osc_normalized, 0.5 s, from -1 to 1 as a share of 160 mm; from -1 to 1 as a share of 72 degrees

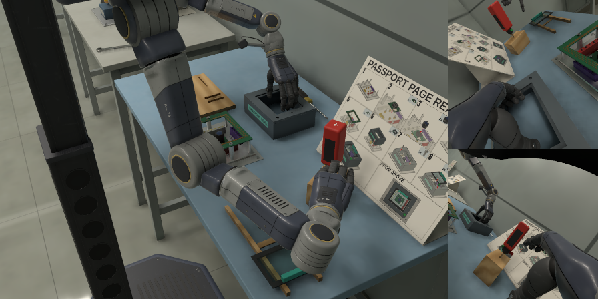R 342 -469 152, 47 47 -74, 53 52 67, 96, tips 15 -12 123, 21 106 124, 4 106 125, -13 107 122, -28 104 102. L 530 43 70, -9 -1 -100, 1 100 -2, 78, tips 15 -1 124, 21 -94 125, 4 -94 125, -12 -94 122, -27 -91 108. Base. Camera -153 -1082 845, 32 74 -59, 90 -44 -6

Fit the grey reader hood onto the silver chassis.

[0.000, 0.000, 0.000, 0.000, 0.000, 0.000, -1.00, 0.000, 0.000, 0.000, 0.000, 0.000, 0.000, 0.000, 0.000, 0.000, 0.000, 0.000, 0.000, 0.000, 0.000, 0.000, -0.004, 0.001, -0.028, 0.000, 0.003, 0.000, -0.66, -0.006, 0.026, 0.000, 0.000, -0.013, 0.000, 0.000, 0.024, 0.000, 0.000, -0.048, -0.006, 0.012, 0.000, 0.006, 0.000, 0.000, 0.000]
